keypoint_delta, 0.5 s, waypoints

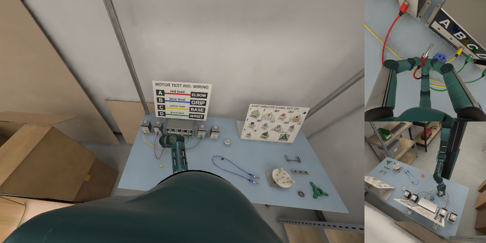R -100 812 413, -1 91 42, 100 1 -1, 4, tips 0 -20 150, 6 3 153, -4 2 152. Base. Camera 912, 0 81 59, 100 0 0

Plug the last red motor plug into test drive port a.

R504546542477499503528499500t500523487i465480466m533481469
